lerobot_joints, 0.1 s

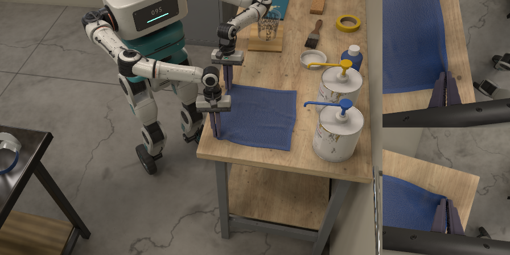R joints 91 0 -102 53 -96 78 -88, 615 -29 917, 23 -10 -97, -60 -80 -6, 5. L joints 62 47 -65 122 68 -92 21, 422 161 916, 18 -11 -98, -73 -69 -6, 4. Torso joints 384. Camera 1456 -513 2144, -58 26 -77, 51 85 -10
{"right_j1.pos": 91.2, "right_j2.pos": 0.4, "right_j3.pos": -102.1, "right_j4.pos": 53.5, "right_j5.pos": -96.2, "right_j6.pos": 78.0, "right_j7.pos": -87.8, "right_grip.pos": 4, "left_j1.pos": 61.8, "left_j2.pos": 47.4, "left_j3.pos": -65.4, "left_j4.pos": 121.7, "left_j5.pos": 68.0, "left_j6.pos": -92.2, "left_j7.pos": 20.8, "left_grip.pos": 3, "t1.pos": 383.7}

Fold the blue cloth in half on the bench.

{"right_j1.pos": 91.6, "right_j2.pos": 1.3, "right_j3.pos": -102.1, "right_j4.pos": 54.9, "right_j5.pos": -96.2, "right_j6.pos": 78.3, "right_j7.pos": -87.4, "right_grip.pos": 0, "left_j1.pos": 62.0, "left_j2.pos": 47.3, "left_j3.pos": -65.3, "left_j4.pos": 122.2, "left_j5.pos": 68.4, "left_j6.pos": -92.9, "left_j7.pos": 21.5, "left_grip.pos": 1, "t1.pos": 383.3}
